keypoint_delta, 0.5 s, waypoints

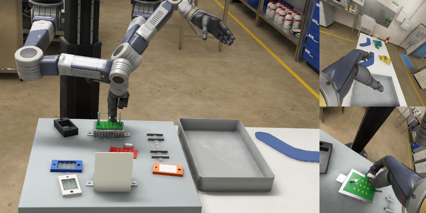R -101 763 1508, 0 100 -9, -8 9 99, 9, tips 15 34 124, 24 58 126, 6 59 126, -10 43 56, -22 42 51. L 265 470 1654, 29 51 -81, -93 -5 -37, 96, tips 15 12 123, 21 -106 124, 4 -106 125, -13 -107 122, -28 -104 102. Base. Camera 815, 4 42 91, 100 -10 0

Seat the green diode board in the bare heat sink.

R499498499501500489499502512t500495500i500507500m500506500r500499502l501499502 L500500500 B500500500
